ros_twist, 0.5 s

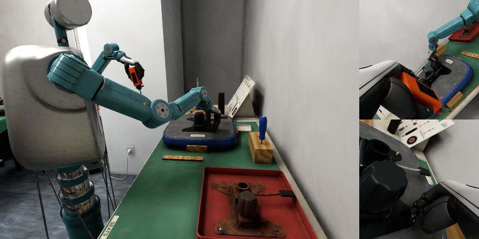R 680 -128 95, -1 0 -100, 100 9 -1, 0, tips 16 38 124, 25 56 126, 7 50 125. L 415 253 347, 15 -15 -98, -69 69 -21, 36, tips 16 -22 124, 21 -72 126, 4 -73 125. Base. Camera 44 -945 492, 45 83 -32, 87 -49 -5

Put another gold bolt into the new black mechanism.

right_twist: {linear: {x: 0.001, y: -0.004, z: -0.003}, angular: {x: 0.00, y: 0.00, z: 0.00}}
right_gripper: {position: 0.000}
right_thumb: {thumb_x: 0.000, thumb_y: 0.000, thumb_z: 0.000}
right_index: {index_x: 0.000, index_y: 0.000, index_z: 0.000}
right_middle: {middle_x: 0.000, middle_y: 0.000, middle_z: 0.000}
left_twist: {linear: {x: 0.000, y: 0.000, z: 0.000}, angular: {x: 0.00, y: 0.00, z: 0.00}}
left_gripper: {position: 0.021}
left_thumb: {thumb_x: 0.000, thumb_y: 0.000, thumb_z: 0.000}
left_index: {index_x: 0.000, index_y: 0.000, index_z: 0.000}
left_middle: {middle_x: 0.000, middle_y: 0.000, middle_z: 0.000}
cmd_vel: {linear: {x: 0.000, y: 0.000}, angular: {z: 0.000}}
